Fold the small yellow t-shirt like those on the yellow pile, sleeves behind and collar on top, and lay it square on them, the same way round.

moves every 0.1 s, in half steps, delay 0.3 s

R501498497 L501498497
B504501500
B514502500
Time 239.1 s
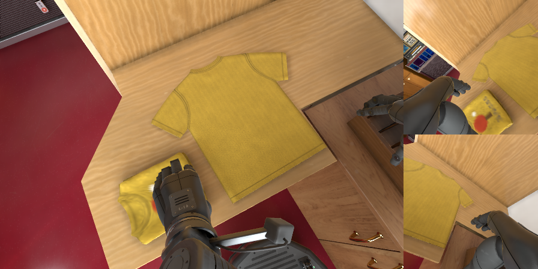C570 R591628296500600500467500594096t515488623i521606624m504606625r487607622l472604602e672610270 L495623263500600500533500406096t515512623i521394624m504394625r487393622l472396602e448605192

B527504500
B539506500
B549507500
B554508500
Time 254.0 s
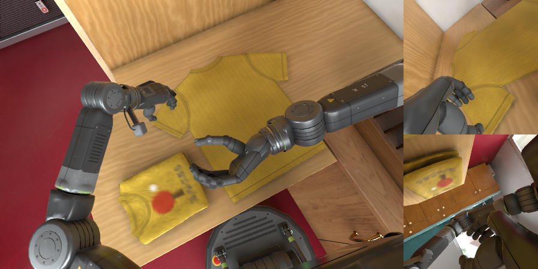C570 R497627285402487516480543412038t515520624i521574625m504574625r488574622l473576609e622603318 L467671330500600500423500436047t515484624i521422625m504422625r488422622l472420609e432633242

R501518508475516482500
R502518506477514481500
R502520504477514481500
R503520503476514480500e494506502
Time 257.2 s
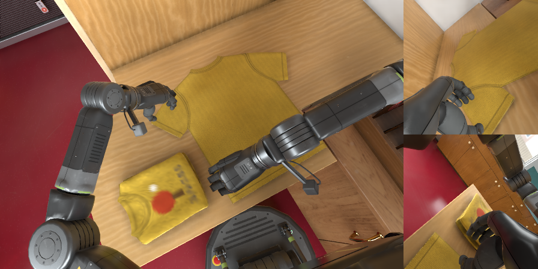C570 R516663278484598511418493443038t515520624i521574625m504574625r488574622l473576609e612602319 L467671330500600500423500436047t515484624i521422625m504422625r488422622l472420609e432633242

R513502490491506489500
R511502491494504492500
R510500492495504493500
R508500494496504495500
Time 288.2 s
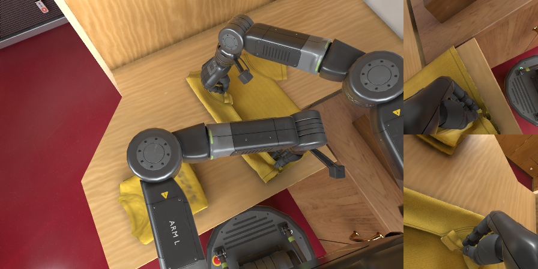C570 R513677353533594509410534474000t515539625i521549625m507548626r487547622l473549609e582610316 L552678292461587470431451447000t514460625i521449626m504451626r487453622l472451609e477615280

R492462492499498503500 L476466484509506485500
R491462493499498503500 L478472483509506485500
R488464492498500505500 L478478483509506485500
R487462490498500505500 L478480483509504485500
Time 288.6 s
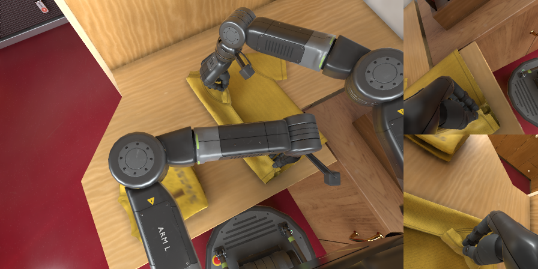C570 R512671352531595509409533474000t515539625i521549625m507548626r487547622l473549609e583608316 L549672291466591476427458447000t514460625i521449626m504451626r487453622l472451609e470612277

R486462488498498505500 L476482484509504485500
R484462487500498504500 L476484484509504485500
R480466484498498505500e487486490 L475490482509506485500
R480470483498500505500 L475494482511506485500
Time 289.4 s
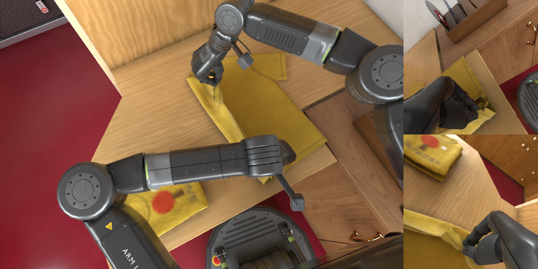C570 R506658348525597507408526471000t515539625i521549625m507548626r487547622l473549609e580603314 L540665285485598490416482449000t514460625i521449626m504451626r487453622l472451609e450615265

R472490479498500505500 L473504481509502485500
R472490479498500505500 L473504481508502484500
R474492480498500505500 L476504484509502485500
R480494483 L480506484508502488500
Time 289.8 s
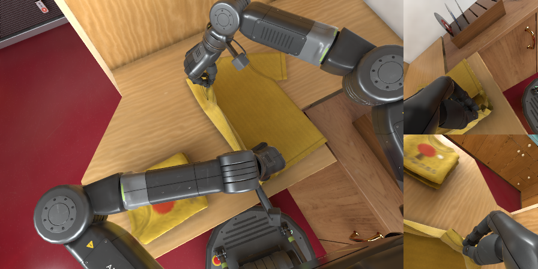C570 R500655345521598506407522470000t515539625i521549625m507548626r487547622l473549609e578602313 L535666282495600497414494449000t514460625i521449626m504451626r487453622l472451609e440619255

R486496487500500504500 L488506488506502493500
R492498490e492510501 L492504492502502495500
Re497514503
hold
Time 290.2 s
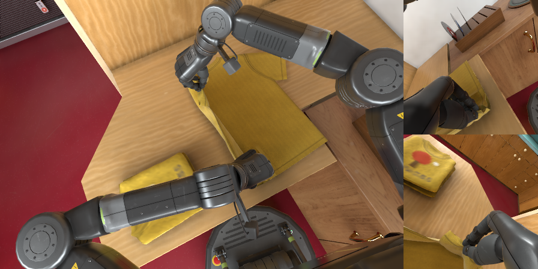C570 R495654342518598505406519470000t515539625i521549625m507548626r487547622l473549609e575602312 L530667279505600503414506450000t514459625i521449626m504450626r487453622l472451609e432624244

hold
R502498499 L502498499
hold
hold
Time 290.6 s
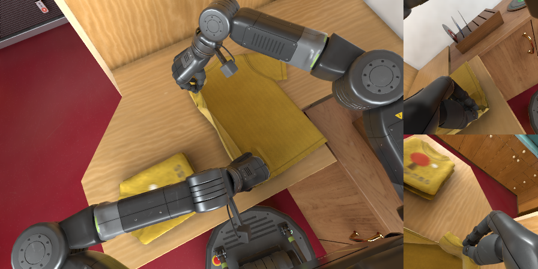C570 R493654341517598505406517470000t515539625i521549625m507548626r487547622l473549609e575604312 L529668278508600504413508451000t514459625i521449626m504450626r487453622l472451609e431626241

hold
hold
R506498500 L504498500
hold
hold
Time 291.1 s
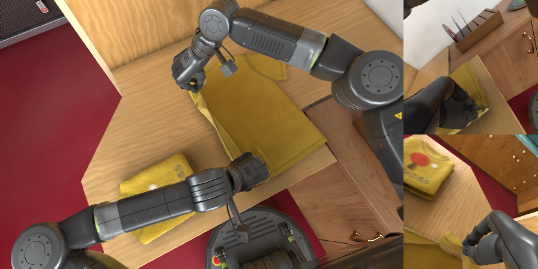C570 R493654341517598505406517470000t515539625i521549625m507548626r487547622l473549609e575604312 L529668278507600504413508451000t514459625i521449626m504450626r487453622l472451609e431625241

L504500498
hold
hold
hold
hold
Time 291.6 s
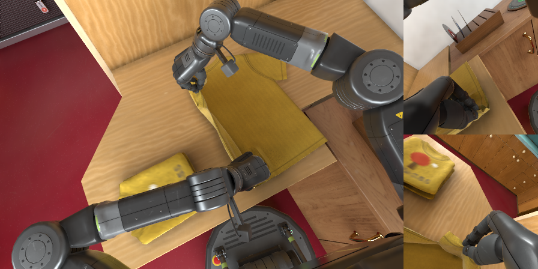C570 R493654341517598505406517470000t515539625i521549625m507548626r487547622l473549609e575604312 L529668279507600504413508451000t514459625i521449626m504450626r487453622l472451609e431625241

R504498500499500503500 L504496500501500502500
R510498502 L507496501500500504500
R515498505498498505500 L510494504497498508500
R521498509498496510500 L515496505495498509500
R525498513497494512500 L518496507494498511500
R530498514495494515500 L522496510493498514500
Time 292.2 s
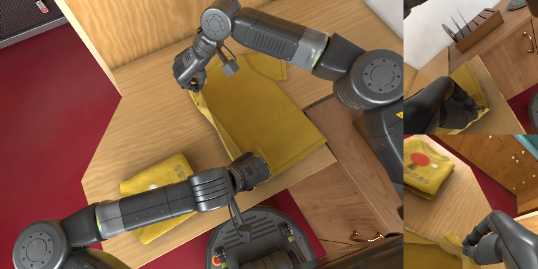C570 R494654341516599505406516470000t515539625i521549625m507548626r487547622l473549609e576604313 L530668279506600504413507451000t514459625i521449626m504450626r487453622l472451609e431625242

R532498515494494516500 L523496512492498516500
R533500516493494514500 L522496510489498515500
R533502516493492514500e533516512 L522498510489498515500
R533502516494492516500 L522498510492498516500
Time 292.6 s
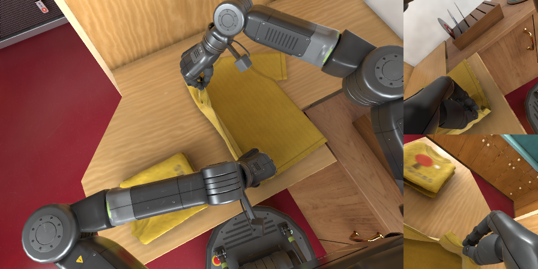C570 R498654343508600503406509467000t515539625i521549625m507548626r487547622l473549609e583606316 L532667280499600500414499450000t514459625i521449626m504450626r487453622l472451609e436622250

R533508516494492516500 L522500510492500516500
R533514516493494514500 L522502510492500516500
R533520516495492513500 L522508510491498515500
R533524516495492513500 L522510510492498516500
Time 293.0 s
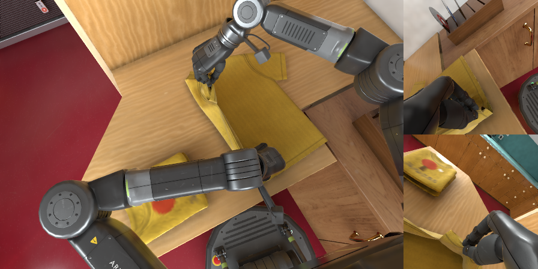C570 R503655347498600499408498462000t515539625i521549625m507548626r487547622l473549609e591609319 L536667282488599493415486449000t514459625i521449626m504450626r487453622l472451609e444618259

R531526517493492514500 L520512511492498516500
R530526515493492514500 L520512511491500515500e546486531
R530528515493494514500 L517514510489498515500
R528528514492494512500 L519512509489498515500
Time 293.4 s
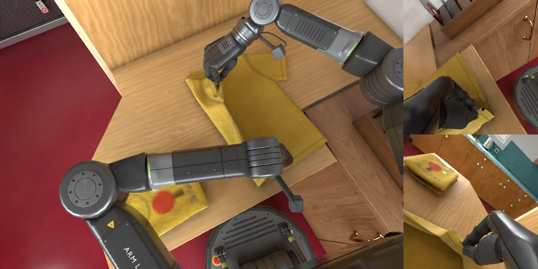C570 R509659350489599494410487457000t515539625i521549625m507548626r487547622l473549609e597616321 L540668284477596487418474450000t514459625i521449626m504450626r487453622l472451609e453615267

R526530515494494511500 L518514507491500515500
R525532513494494511500 L516516508491500515500
R524536511494494511500 L515518509492500516500
R524536511494494511500 L516518506491500515500
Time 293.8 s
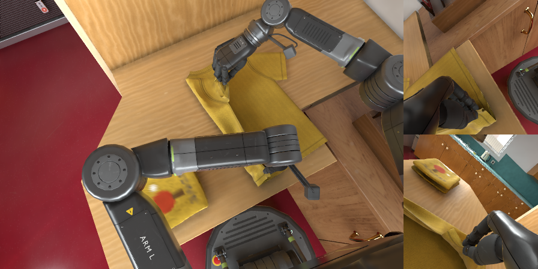C570 R515664354480597489414477454000t515538625i521549625m507548626r487547622l473549609e601623322 L543671287467592479422461451000t514459625i521449626m504450626r487453622l472451609e462613273

R519532509494494511500 L515516505494500511500
R516528506495496509500 L510516504494500511500
R510520502496498506500 L506510504497500508500
R507512501 L504506500498500505500
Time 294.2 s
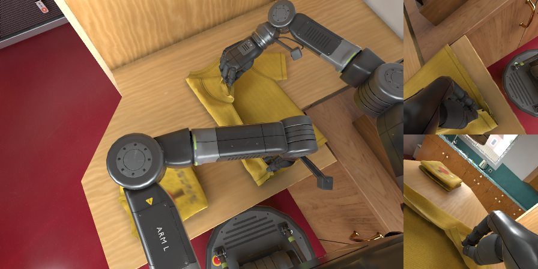C570 R520671356473595484418468452000t515538625i521549625m507548626r487547622l473549609e601630321 L546675288458587474426450454000t514459625i521449626m504450626r487453622l472451609e471613278

L502502499
hold
hold
R499498498
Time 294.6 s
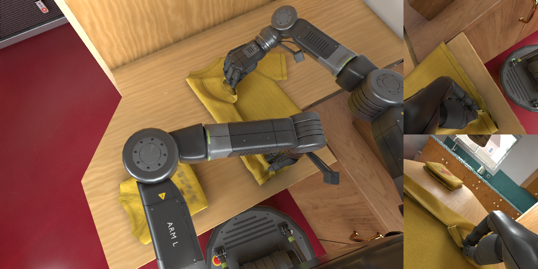C570 R522676358468593480421463452000t515538625i521549625m507548626r487547622l473549609e600634321 L548677289453583471430445456000t514459625i521449626m504450626r487453622l472451609e477613280

hold
hold
hold
hold
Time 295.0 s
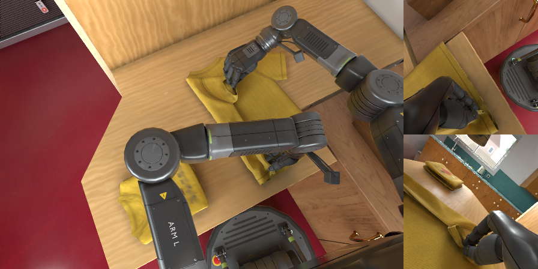C570 R522676358468593480421463452000t515538625i521549625m507548626r487547622l473549609e600634321 L548677289452583471430444456000t514459625i521449626m504450626r487453622l472451609e477614280

L498498496
R498496494 L496498495
hold
R498496494
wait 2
R499498498
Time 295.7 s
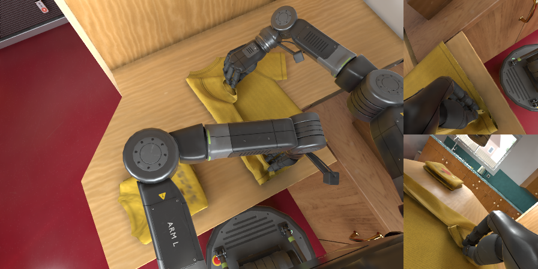C570 R522676358468593480421463452000t515538625i521549625m507548626r487547622l473549609e600634321 L547677289452583471430444456000t514459625i521449626m504450626r487453622l472451609e476614280

R499498498501500502500t504529487i498486494m498492495r500502500l499502500 L499498498498500501500t504472487i499516493m500507496r500498500l500498500
R498498496501498502500t502512494i500501500m497503498r500507500l498509501 Lt503489494i500504497m500497498r499490501l499493501
R498496494t501492499i499514501m497517500r500517501l499516501 L499496498497502499500t502509499i501490500m500486499r500486500l499483501
Rt501485500i499516500m499519500r500517500l500518500 Lt502516500i503486500m501487500r500484500l500481500
R498494494t501481501i499520499m500517500r501512500l501512499 L500494500t502518501i501484500m501486500r501490499l501487499
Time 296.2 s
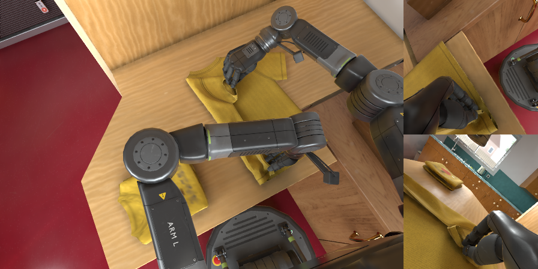C570 R522676358468593480421462451000t514539625i523549625m506548626r487547622l472550609e600634321 L547677289452583470430444456000t513459625i518448626m503450626r487452622l472450609e477614280

R498494496t500489501i500513499r500508499l501507499 L502496499t500511501i501490500r500492500
Ri500506500r500506500l501505500 L504494500t500503500i500497499m500495500l501498499
R502494499t500501500 L504496500r500497500
R504494500t500501500i500499500 L505496502i500501500l500499500
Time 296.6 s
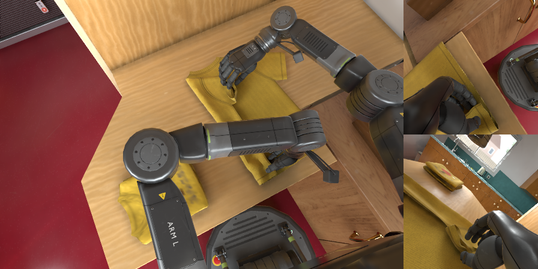C570 R521676357468593480422462451028t515525624i521567625m504568625r488565622l472568609e599635321 L547677289452583470429444457024t515473624i521433626m504435625r487436621l472431609e476614280

R507494501501502497500 L508496503
R512494503502502495500 L513494505502500499500
R518490507505502491500 L519492509503500497500
R525486513507504491500 L525490513
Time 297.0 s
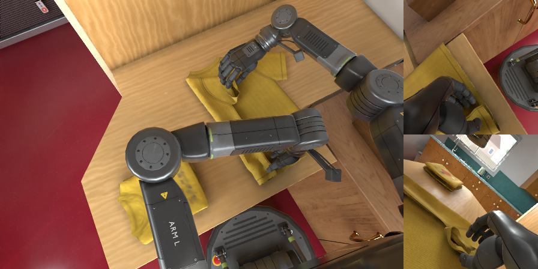C570 R522675358468593480421462451031t515524625i521570625m504570625r487570622l473572609e599634321 L549677290452583470429444457027t515474624i521432625m504432625r487432621l472430609e477614280

R530484515508506488500 L531488517504500494500
R534482518507508486500 L535486520504500494500
R535478520507508486500 L535482522505500491500
R535476522507508486500 L535480522507500491500e521492504
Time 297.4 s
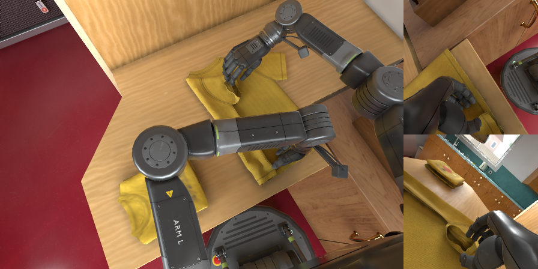C570 R526674360473595484418468452031t515524625i521569625m504570625r487570622l473572609e602632321 L553675293454584471428445456027t515474624i521432625m504432625r488432621l472430609e480614281

R535472522508508488500 L535478520507500491500
R535474522507510486500 L535480520507500491500
R535476522507510486500 L535482522506500489500
R535482522505508487500 L535486522507498491500
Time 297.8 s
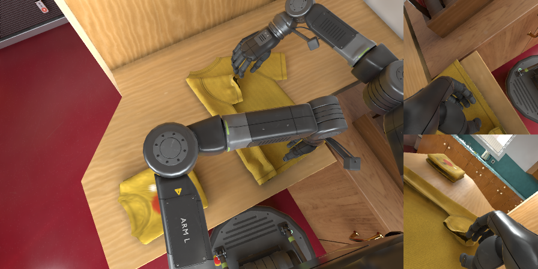C570 R533670365481598490413479455031t515524625i521569625m504570625r487570622l473572609e606628322 L560672297459587474425451455027t515474624i521432625m504432625r488432621l472430609e485613282

R537486521506508489500 L535492522505500491500
R537492521505508491500 L537496521505500491500
R538494523505508491500 L535498522506500493500
R538496523503508492500e498488501 L537498521504500494500
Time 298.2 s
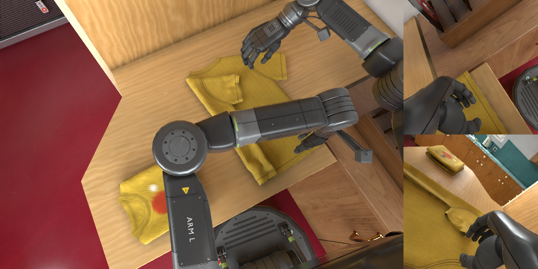C570 R541666370489599495409488460031t515524625i521569625m504570625r487570622l473572609e609623322 L568670302464591477423458452027t515474624i521432625m504432625r488432621l472430609e489613283

R540498522501508493500e497490499 L537498521504500494500
R540502522502508495500e500496500 L538496523504500494500
R540504522502506495500 L536496524504500494500
R537506521502506495500 L533498523504500494500
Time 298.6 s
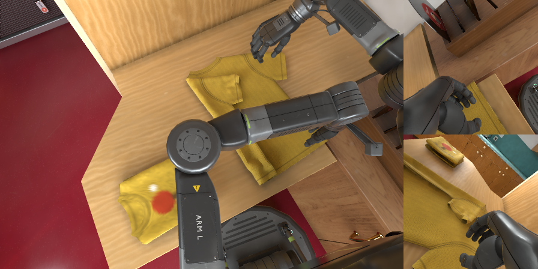C570 R549666376495600498407494465031t515524625i521569625m504570625r487570622l473572609e611621322 L576670307468593480421462452027t515474624i521432625m504432625r488432621l472430609e495614284

R532504519502506495500 L529498518504500494500
R524506511502504495500 L523498512
R516504506 L516496508503500497500
R510502502501502497500
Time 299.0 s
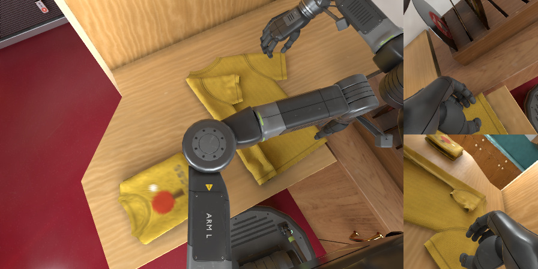C570 R557667381498600499405497469031t515524625i521569625m504570625r487570622l473572609e611621322 L583670312472594482419467451027t515474624i521432625m504432625r488432621l472430609e502616284

L503498501
hold
hold
hold
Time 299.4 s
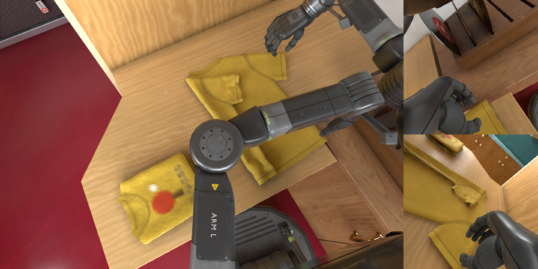C570 R560669383500600500404500471031t515524625i521569625m504570625r487570622l473572609e610621322 L586669314474595483419469451027t515474624i521432625m504432625r488432621l472430609e505616284

L499502498
L501508497
L502516499e506502500
L502520499e504506500
L502522499503500501500
L501524497
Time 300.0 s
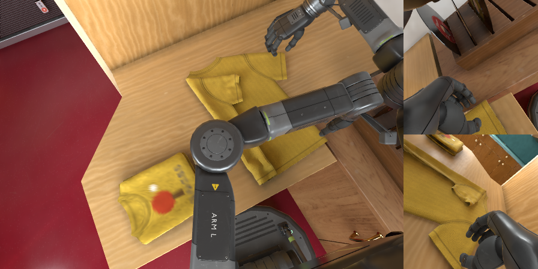C570 R560668383500600500404500471031t515524625i521569625m504570625r487570622l473572609e610621322 L586670314474595483419469451027t515474624i521432625m504432625r488432621l472430609e505617285

L502522499
L499524498
L499524498
L498522496e500526500
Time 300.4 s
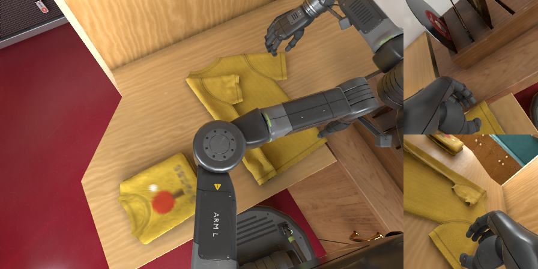C570 R560669383500600500404500471031t515524625i521569625m504570625r487570622l473572609e610621322 L587675314473595484419469450027t515474624i521432625m504432625r488432621l472430609e506618285

L499518498e500528500
L498512496e500528500
L497506499
L498500496500498500500
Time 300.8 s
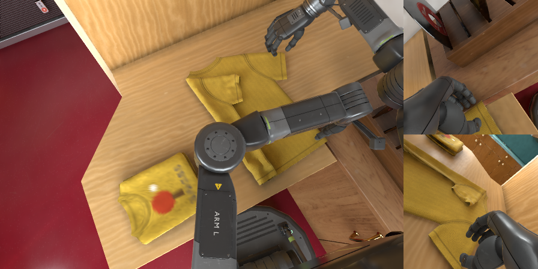C570 R560668383500600500404500471031t515524625i521569625m504570625r487570622l473572609e610621322 L587680315473595484419469450027t515474624i521432625m504432625r488432621l472430609e506622285

Li500499500
L497500497
L497500499
Lt500495500i500504500m500505500r500505500l500505500
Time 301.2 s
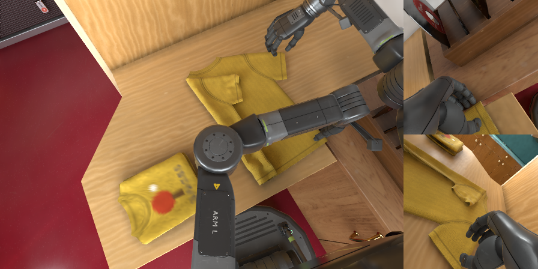C570 R560668383500600500404500471031t515524625i521569625m504570625r487570622l473572609e610621322 L587682315474595484419469450027t515474624i521433625m504432625r488432621l472430609e506625285

L495502498500502500500
L494500496m500505500r500505500l500505500
L493498494t500495499m500501500r500505500l500505500
R500498496 L493498494t501485496i499507498m500503499r500504500
R500502496 L492498497t502477492i499512497m500506498r500504500l500504500
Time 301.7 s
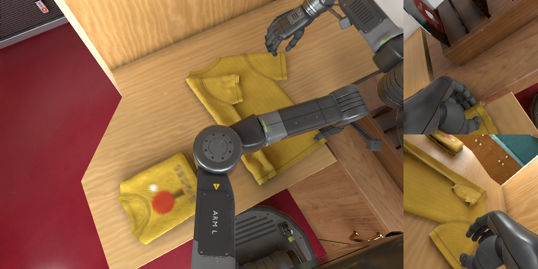C570 R561669383500600500404500471031t515524625i521569625m504570625r487570622l473572609e610621322 L587682315474595484419469450020t515471624i521437625m504436625r488436621l472434609e506625285

R500506496 L494498496503500497500t502482494i500509497m500505498
R498512496500498500500 L494498496507500491500t501492497i500504499m500503499r500502499l501502500
R498516494 L493496494511500485500t501501501i500502500m500501500l501502500
R498518494 L493494494513500479500t500504502i500500501m500500501r500501500
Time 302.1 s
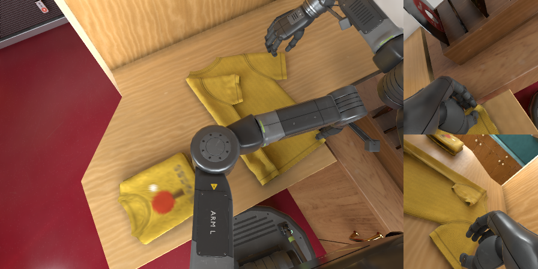C570 R561669383500600500404500471031t515524625i521569625m504570625r487570622l473572609e610621322 L586682314474595484419469450002t515458621i520442624m504440624r487440622l472439609e505625285

R498516494502498499500 L493494494514500477500i500501500l500502500
R500516494 L493494494514500477500m500501500r500499500l500502500
R500516494 L493496494511500480500t500503501r500501500
R500518496500498500500 L496496495510500483500t500503501r500501500
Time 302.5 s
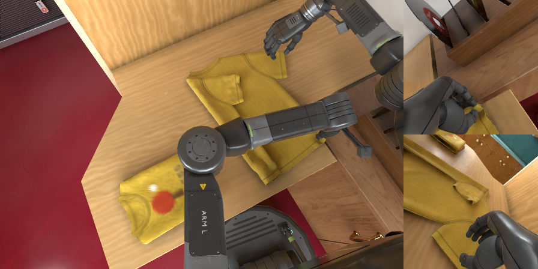C570 R560673383500600500405500470031t515524625i521569625m504570625r487570622l473572609e610623322 L586681314484598491416482449004t515460622i521441625m504440625r487441621l473441609e498626285

R498516496 L498498496506500489500t500503501i500499500r500499500
R498516494 L498498496504500494500t500504501r501500500
R500514494 Li500499501r500499500
R500512496500498500500 L499500498
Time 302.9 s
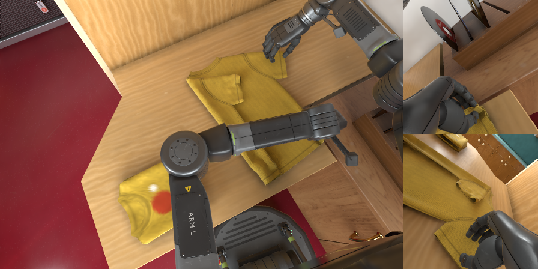C570 R560677382500600500405500469031t515524625i521569625m504570625r487570622l473572609e610625322 L585681314497600499415497448006t515462623i521442624m504441625r487442621l473443609e490630283

Lm500499501
R498500496
Lt500502501
Lm500501500l500501500
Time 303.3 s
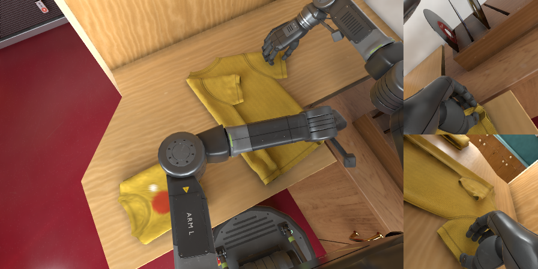C570 R560680382500600500405500468031t515524625i521569625m504570625r487570622l473572609e609627322 L585681314499600500415498448008t515464623i521440625m504441625r488441621l473443609e488631283

hold
Lt500499500i500501499
R498498496 L497502497t501491497i500506498m500503498r500501500
R498502496 L496502495t502481493i499511496m500506497r500502499
R498504496 L493502494t502481492i499511496
R500504496 Lt502483493r500502499
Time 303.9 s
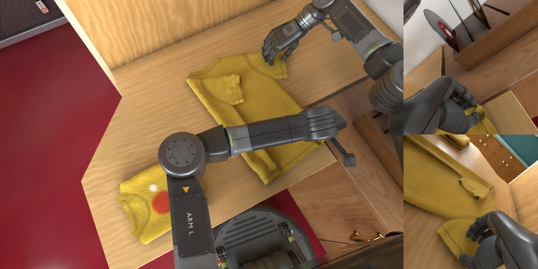C570 R560680382500600500405500468031t515524625i521569625m504570625r487570622l473572609e608627322 L585681314499600499415498448007t515463624i521441625m504441625r487441621l473444609e488631283

L496502495t503482492i500511496m500504499
R500504496 Lt503482492i500512496l500501500
Lt502483493i500511496
Rm500499500 L499504498t502485494
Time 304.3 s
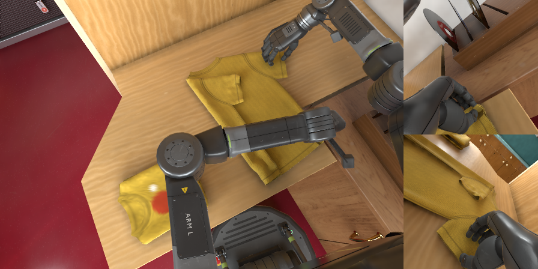C570 R560680382500600500405500468031t515524625i521569625m504570625r487570622l473572609e608627322 L584681313499600500415499448000t515458622i520443624m504444624r487443620l473444609e488631283

Lt502484493m500505498l500501500
Lt502483492i499513495
Rt500500499 Lt503482492m501506498
Lt503481491i499514495r500501500
Ri499500501 Lt503480491i499515495
Rt500501500 Lt503478490i500515494m500506497
Rt500502500i500499500r500496500l500495500 Li500516493m500507497r500501500l500501500
Rt501507499i500497499m500498500r500494500l500494500 Lt503477489
Rl500494500
Rt501508499i500496499m500497500 Li498516494r500501500
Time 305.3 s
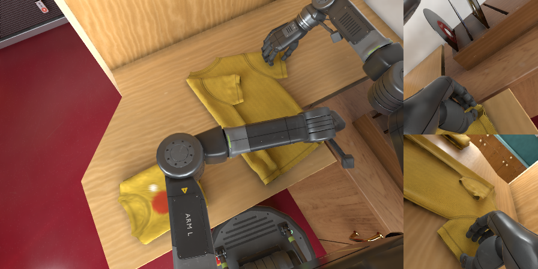C570 R560680382500600500405500468030t515524624i521569626m504569625r487570622l473572609e608628322 L584681313499600500415499448000t515457622i520443625m504444624r487444620l473445609e488631283

R498504496t501515496i500492498m500495499r500498500 L498504496
R496504495t502523492i500487496m500493498r500498500l500498500
R493504494t502521492i500487496m500493498r500497500l500498500 Lr500501500
R493502494i500490497m500494498r500497500l500497500 Li499517493
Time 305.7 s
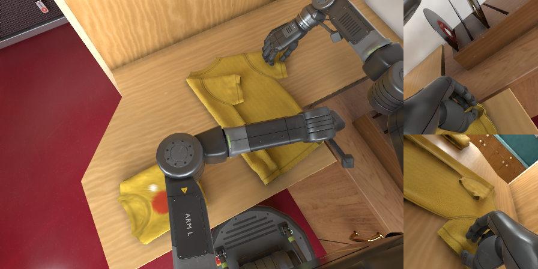C570 R560681382500600500405500468022t516530623i521566625m504567625r487564622l472566610e608628322 L584681313499600500415499448000t516457622i522442625m504444625r487445620l473446609e488631283

R493502494t501511495m500495499r500497500l500497500 Ll500501500
R493502494t501512495i499490497r500497500l500497500 Lr500501500
R493504494t501513495i499489497m500496500r500497500l500497500
R493504494l500497500
